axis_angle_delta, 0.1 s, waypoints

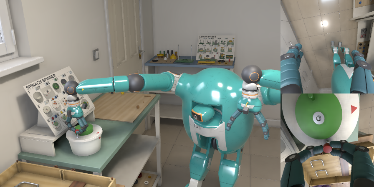R 572 -514 132, 1 -1 -100, -6 100 -1, 14, tips 0 -17 129, 12 14 130, -12 14 130. L 391 260 234, 0 0 -100, 0 -100 0, 126, tips 0 75 145, 12 -74 147, -12 -74 147. Base. Camera 1474 478 775, -79 -52 -33, -54 84 -5

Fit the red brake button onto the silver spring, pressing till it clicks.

right position: 0.0 -0.1 -1.2; gripper: 0.0; thumb: 0.0 0.4 -0.1; index: 0.0 -0.5 -0.2; middle: 0.0 -0.7 -0.4
left position: 0.0 0.0 0.0
base: 0.0 0.1 0.0
